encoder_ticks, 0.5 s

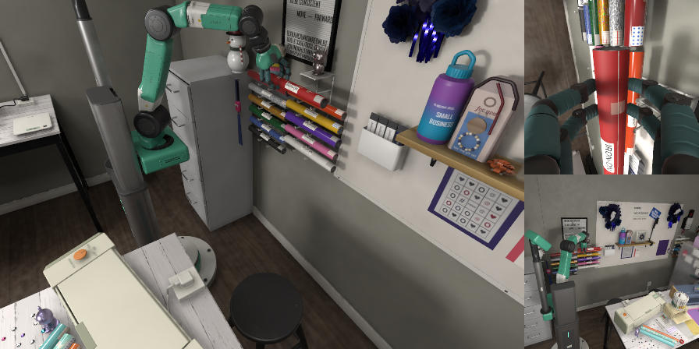R joints 43 13 81 22 65 -49, 495 -292 1168, 50 0 -87, 87 0 50, 31, tips 18 -23 146, 18 24 146, -18 24 146, -18 -23 146. Torso joints 710. Camera -195 -1173 1546, 46 66 -60, 82 -57 1
2539,2195,2970,2295,2787,1495,31,18,-23,146,18,24,146,-18,24,146,-18,-23,146,710

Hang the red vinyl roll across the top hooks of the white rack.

2518,2188,2973,2287,2783,1518,16,18,7,131,18,-19,122,-18,-19,122,-18,18,122,710
